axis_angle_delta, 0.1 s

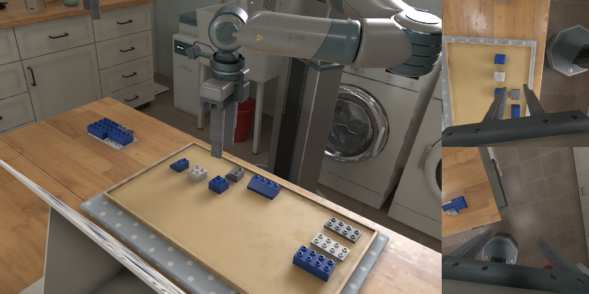R 654 -150 1114, 0 0 -100, 0 -100 0, 128. L 511 479 949, 0 0 -100, -81 -59 0, 44. Base. Camera 848 1099 1390, -40 -75 -53, -89 45 4

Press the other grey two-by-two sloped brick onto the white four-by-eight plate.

right position: 0.0 0.0 0.0
left position: -1.1 1.8 -2.1; rotation: 0.06 -0.03 -1.00 6.0
base: 0.0 0.0 0.0
